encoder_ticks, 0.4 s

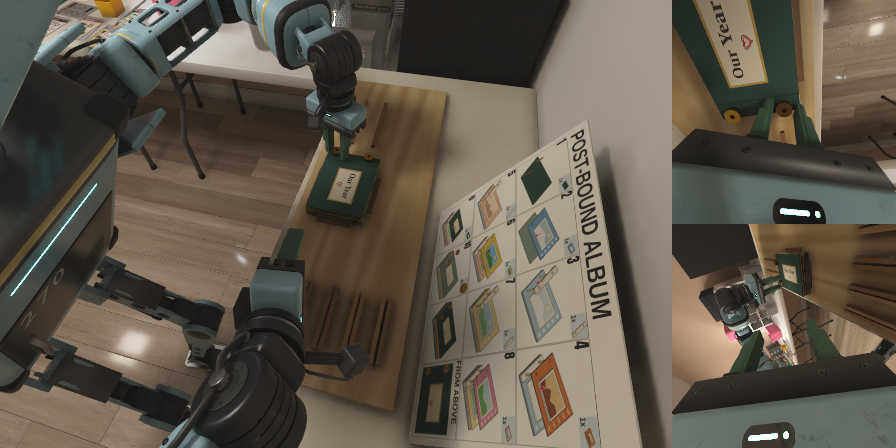R joints 135 35 -101 105 -26 34 32, 471 42 1019, -13 90 -41, -1 -41 -91, 60. L joints 147 73 -116 114 -84 86 103, 447 395 878, -1 1 -100, -90 43 2, 29. Torso joints 338. Camera 589 -180 1436, -15 56 -81, 98 21 -4
3581,2449,904,3243,1747,2439,2411,60,3716,2880,727,3343,1090,3027,3224,29,338

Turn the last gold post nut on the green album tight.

3581,2449,904,3243,1747,2439,2411,60,3693,2886,755,3346,1083,3032,3737,29,338
